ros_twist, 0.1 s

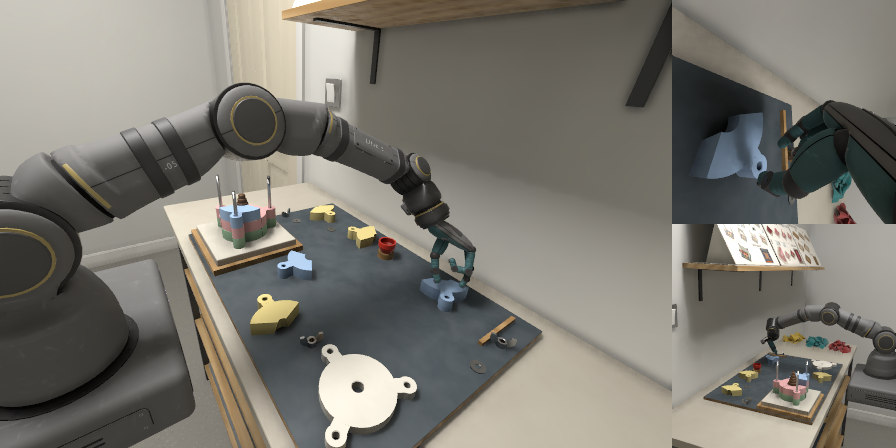R 631 -129 69, -27 -25 -93, 68 -74 0, 20, tips 13 16 104, 12 62 106, 5 36 62. Base. Camera 169 -379 409, 53 72 -45, 82 -57 5

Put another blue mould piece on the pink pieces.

twist: {linear: {x: -0.004, y: 0.003, z: -0.042}, angular: {x: 0.00, y: 0.00, z: 0.00}}
gripper: {position: 0.020}
thumb: {thumb_x: 0.000, thumb_y: 0.000, thumb_z: 0.000}
index: {index_x: 0.000, index_y: 0.000, index_z: 0.000}
middle: {middle_x: 0.000, middle_y: 0.000, middle_z: 0.000}
cmd_vel: {linear: {x: 0.000, y: 0.000}, angular: {z: 0.00}}
